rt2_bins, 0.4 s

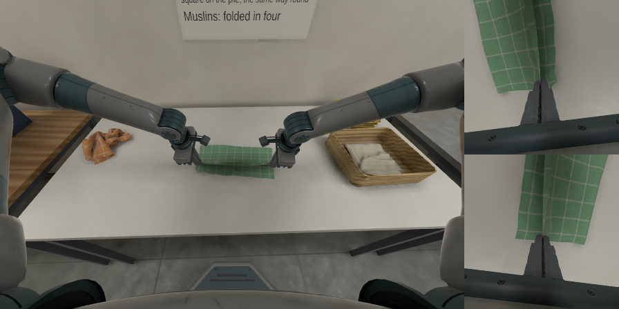R 542 -174 46, 26 4 -96, 96 -7 26, 2. L 553 145 48, 25 -9 -96, -96 6 -26, 2. Base. Head 0 49. Camera 134 0 576, 66 0 -75, 0 -100 0

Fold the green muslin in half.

0 123 128 118 128 126 129 255 123 129 117 127 126 129 254 128 128 128 128 128
